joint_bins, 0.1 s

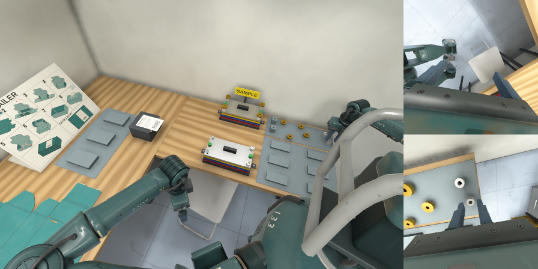R joints 84 88 -96 84 -89 78 -144, 370 -582 891, 0 -1 -100, -65 -76 1, 29. L joints 118 62 -112 135 -79 83 -26, 320 221 998, 0 0 -100, 100 -10 0, 110. Torso joints 392. Base. Camera 66 263 1654, 58 -26 -77, -39 -92 2

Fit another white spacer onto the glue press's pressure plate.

126 127 127 127 129 125 127 67 128 128 128 128 128 128 128 255 128 128 128 128
